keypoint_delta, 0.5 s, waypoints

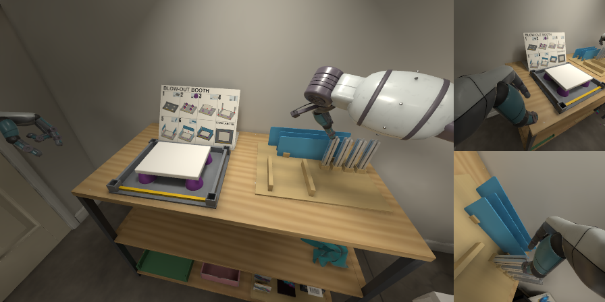R 397 345 606, 56 83 -10, 16 1 99, 21, tips 21 29 153, 23 87 154, 9 55 93. L -618 346 505, 53 82 -20, -35 0 -94, 25, tips 22 -26 154, 22 -90 155, 9 -54 93. Base. Head -9 36. Camera 535, 0 59 81, 100 0 0

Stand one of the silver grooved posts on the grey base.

R522533496502498504500498495t500502500i500500500m500500500 L499500500499501497503501505t500500500i500500500m499500500 B500500500 E499500
